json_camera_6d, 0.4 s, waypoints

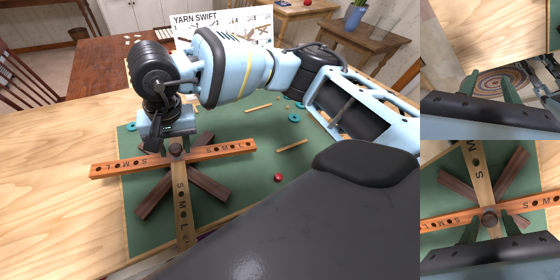R -87 24 429, 0 62 78, -98 15 -12, 48. L -451 155 184, 0 62 78, 99 12 -10, 50. Base. Head -30 51. Camera 1266, 0 -62 -78
{"right": {"position": [-0.087, 0.024, 0.429], "rotation": [0.194, 0.769, -0.609, -0.981, 0.154, -0.118], "gripper": 0.048}, "left": {"position": [-0.451, 0.155, 0.184], "rotation": [0.155, -0.771, 0.617, 0.988, 0.121, -0.097], "gripper": 0.050}, "base": [0.000, 0.000, 0.000], "head": [-0.530, 0.896]}

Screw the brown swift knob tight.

{"right": {"position": [-0.086, 0.023, 0.428], "rotation": [0.884, 0.369, -0.288, -0.468, 0.693, -0.549], "gripper": 0.048}, "left": {"position": [-0.451, 0.155, 0.184], "rotation": [0.156, -0.770, 0.619, 0.988, 0.120, -0.101], "gripper": 0.050}, "base": [0.000, 0.000, 0.000], "head": [-0.529, 0.896]}
